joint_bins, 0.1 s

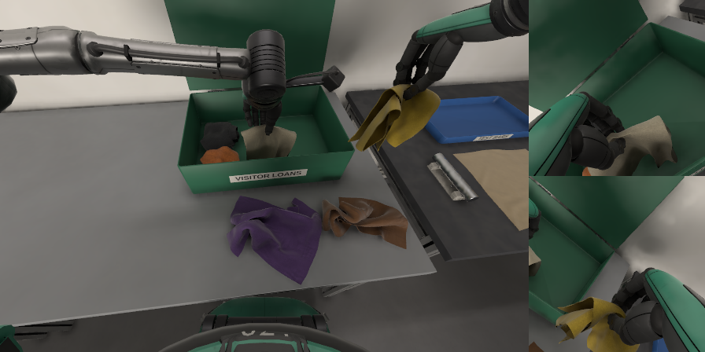R joints 85 75 -54 123 79 -82 36, 470 -252 274, 0 0 -100, 98 19 0, 0, tips 14 42 122, 21 57 125, 4 58 125, -13 53 122, -28 55 109. L joints 108 24 -101 106 60 -79 89, 514 -9 150, 0 1 -100, -100 -5 0, 0, tips 14 -42 122, 21 -57 125, 4 -57 125, -13 -54 122, -28 -55 109. Torso joints 231. Base. Head 0 46. Camera 139 1 473, 59 0 -81, 0 -100 0

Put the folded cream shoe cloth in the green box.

128 128 128 128 128 128 128 0 128 128 128 128 128 128 128 128 128 128 128 128 128 128 128 125 127 128 121 129 131 123 0 128 128 128 128 128 128 128 128 128 128 128 128 128 128 128 128 128 128 128 128 128
